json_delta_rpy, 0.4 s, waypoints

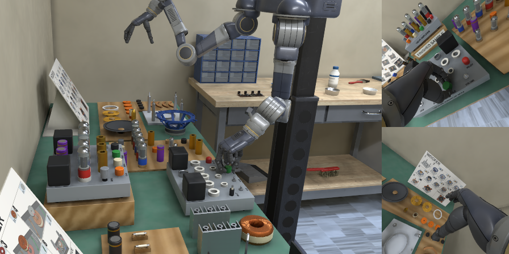R 540 -376 375, 0 0 -100, 100 0 0, 96, tips 15 -12 123, 21 106 124, 4 106 125, -13 107 122, -28 104 102. L 339 395 61, 2 -3 -100, -100 1 -2, 16, tips 14 -29 124, 24 -60 126, 6 -60 125, -10 -43 55, -22 -42 50. Base. Camera 774 1480 595, -25 -91 -33, -97 25 6

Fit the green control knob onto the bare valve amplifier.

{"right": {"position": {"x": 0.4, "y": 0.7, "z": 0.0}, "thumb": {"thumb_x": -0.1, "thumb_y": 0.0, "thumb_z": 0.0}}, "left": {"position": {"x": 0.3, "y": -0.2, "z": 10.5}, "rotation": {"roll": 0.0, "pitch": 0.0, "yaw": 0.5}, "grip": 0.29, "thumb": {"thumb_x": -0.1, "thumb_y": 6.1, "thumb_z": 0.0}, "index": {"index_x": 0.2, "index_y": -7.6, "index_z": 0.0}, "middle": {"middle_x": 0.0, "middle_y": -8.5, "middle_z": 0.0}, "ring": {"ring_x": -0.1, "ring_y": 0.9, "ring_z": 1.9}, "little": {"little_x": 0.7, "little_y": 0.5, "little_z": 2.0}}, "base": {"forward": 0.3, "left": -0.2, "turn_left": 0.0}}
